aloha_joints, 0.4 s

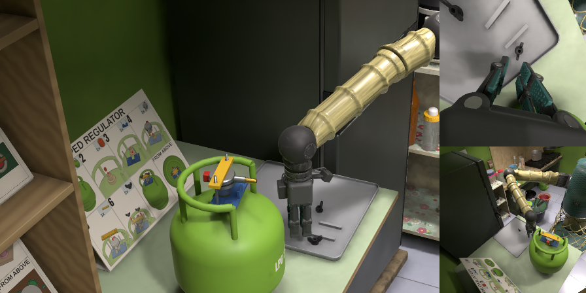R joints 113 46 63 117 100 74 -144, 656 -170 60, 0 0 -100, -48 88 0, 25. Torso joints 493. Camera 131 1133 1167, 41 -74 -53, -89 -45 -7
[1.976, 0.807, 1.093, 2.036, 1.747, 1.297, -2.509, 0.23, 0.493]

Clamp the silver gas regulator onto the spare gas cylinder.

[1.974, 0.852, 1.067, 2.111, 1.705, 1.278, -2.497, 0.23, 0.493]
